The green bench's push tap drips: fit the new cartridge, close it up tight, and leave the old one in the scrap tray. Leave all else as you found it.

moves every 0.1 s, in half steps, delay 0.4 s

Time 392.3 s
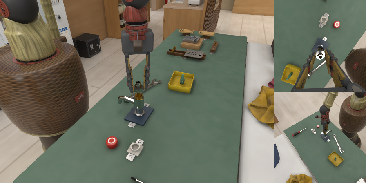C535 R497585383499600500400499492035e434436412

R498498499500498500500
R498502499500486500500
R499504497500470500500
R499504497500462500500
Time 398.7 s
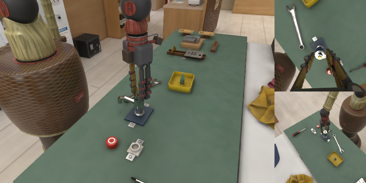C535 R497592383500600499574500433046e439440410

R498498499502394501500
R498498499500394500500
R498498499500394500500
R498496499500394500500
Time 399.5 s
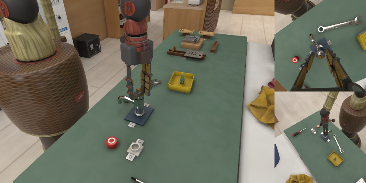C535 R497592383500600500570500571046e439440410

R496496500500392500500
R496496500500392500500
R498496499500394500500
R498498499500400500476
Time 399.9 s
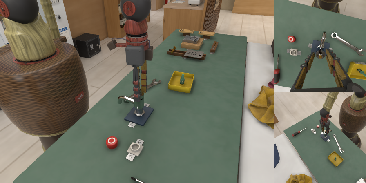C535 R497592383500600500502500600046e439440410

R498498499500426500500
R498498499500458500500
R498496499500482500500
hold
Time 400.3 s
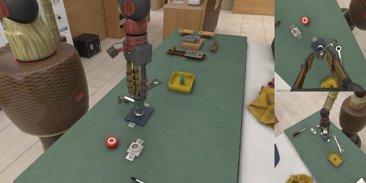C535 R497592383500600500433500574046e439440410

hold
hold
hold
hold
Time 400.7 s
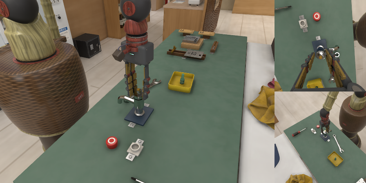C535 R497592383500600500420500560037e439440410

R500498500500542500500
R500498500500586500500
R500498500501606498500
R501498498501608498500
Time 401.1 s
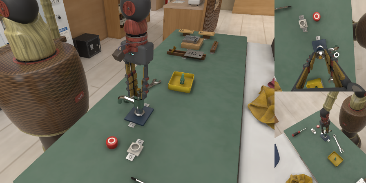C535 R497592383500600500420500560035e439440410

R501498498500608500500
R501498498500608500500
R501498498499608497500
R499498497499608497500
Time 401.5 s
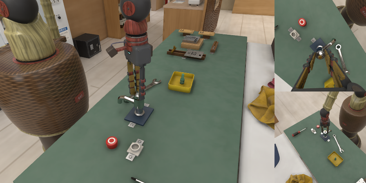C535 R497592383500600500473500596035e439440410

R499498497498608499500
R499498497498608499500
R499498497498610499500
R499498497498610499500
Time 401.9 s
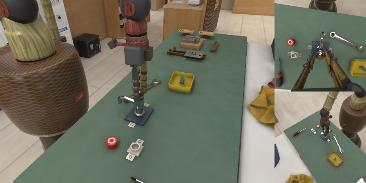C535 R497592383500600500547500588035e439440410

R499498497498608499500
R499498497500608500500
R499498497500608500500
R499498497500608500500
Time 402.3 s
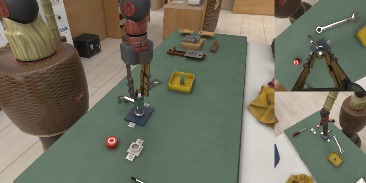C535 R497592383500600500595500531035e439440410

R499498497498608499500
R497498497498608499500
R497498497500608500500
R497498497500608500500
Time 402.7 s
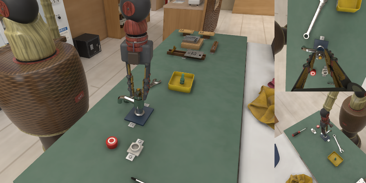C535 R497593383500600500590500457035e439440410

R497498497500608500500
R497498497500602500511
R497498497500574500500
R496498499500544500500
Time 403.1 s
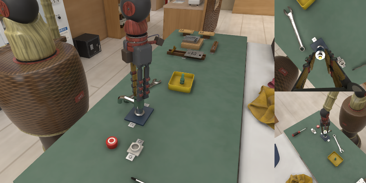C535 R497593383500600500536500407035e439440410

hold
R498498499500506500500
R498496499
hold
